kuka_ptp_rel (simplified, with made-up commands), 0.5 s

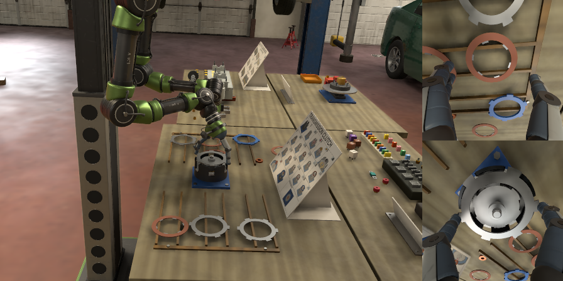R joints -34 -17 111 -39 -80 -110, 364 -115 919, 1 -2 -100, -82 57 -2, 126, tips 0 -66 146, 12 80 142, -12 104 128. L joints -12 -15 105 -40 -92 -88, 367 233 892, 0 0 -100, 15 99 0, 126, tips 0 75 145, 12 -74 147, -12 -74 146. Torso joints 781. Base. Camera 293 -1649 1650, 3 92 -40, 100 -1 5

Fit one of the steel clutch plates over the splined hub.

R: PTP_REL {A1 -0.13, A2 0.14, A3 -0.32, A4 -0.29, A5 -0.20, A6 -0.05}
R: GRIP(125.5)
